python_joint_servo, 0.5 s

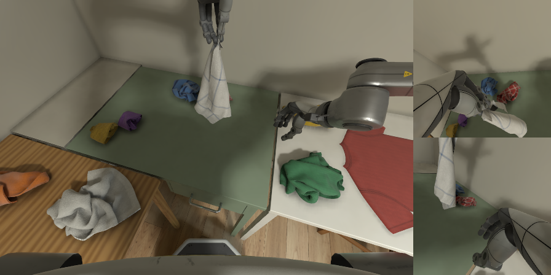R joints 84 88 -97 128 -126 38 -99, 499 -250 934, -2 26 -97, 100 5 0, 40, tips 14 23 134, 25 79 135, 6 79 135, -11 80 132. L joints 132 32 -111 98 104 -67 106, 643 -34 1164, -13 -6 -99, -91 -38 14, 0, tips 19 -52 133, 27 -56 136, 5 -44 131, -11 -50 131. Torso joints 705. Base. Head 0 53. Camera 129 -2 1394, 59 0 -80, 0 -100 0
right.servo_j([1.461, 1.527, -1.688, 2.241, -2.193, 0.669, -1.730])
right.gripper.move(0.040)
right.move_thumb(0.014, 0.023, 0.134)
right.move_index(0.025, 0.079, 0.135)
right.move_middle(0.006, 0.079, 0.135)
right.move_ring(-0.011, 0.080, 0.132)
left.servo_j([2.303, 0.567, -1.929, 1.712, 1.810, -1.178, 1.849])
left.gripper.move(0.000)
left.move_thumb(0.019, -0.052, 0.133)
left.move_index(0.027, -0.056, 0.136)
left.move_middle(0.005, -0.044, 0.131)
left.move_ring(-0.011, -0.050, 0.131)
torso.move(0.705)
base.move(0.000, 0.000, 0.000)
head.move(0.000, 0.930)

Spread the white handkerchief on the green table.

right.gripper.move(0.039)
right.move_thumb(0.014, 0.022, 0.134)
right.move_middle(0.006, 0.078, 0.135)
right.move_ring(-0.011, 0.079, 0.132)
left.move_thumb(0.023, -0.085, 0.113)
left.move_index(0.019, -0.031, 0.123)
left.move_middle(0.005, -0.042, 0.129)
left.move_ring(-0.011, -0.052, 0.131)
head.move(0.001, 0.931)
